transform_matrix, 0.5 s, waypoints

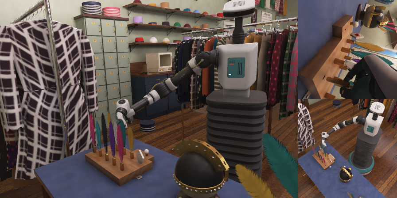R 496 -564 94, 80 -30 -51, 34 94 -2, 1, tips 15 35 124, 16 59 125, 6 44 71, -10 40 62, -21 40 56. Base. Camera 1302 96 506, -86 -46 -21, -46 89 -5
matrix: -0.488 0.338 0.805 0.496 0.156 0.941 -0.300 -0.564 -0.859 -0.021 -0.512 0.094; gripper: 0.001; thumb: 0.015 0.035 0.124; index: 0.016 0.059 0.125; middle: 0.006 0.044 0.071; ring: -0.010 0.040 0.062; little: -0.021 0.040 0.056
base: 0.000 0.000 0.000

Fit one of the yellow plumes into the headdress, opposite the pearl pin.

matrix: -0.649 0.286 0.705 0.475 0.029 0.936 -0.352 -0.515 -0.760 -0.208 -0.616 0.115; gripper: 0.000; thumb: 0.016 0.041 0.122; index: 0.017 0.053 0.123; middle: 0.006 0.044 0.065; ring: -0.010 0.040 0.058; little: -0.021 0.041 0.052
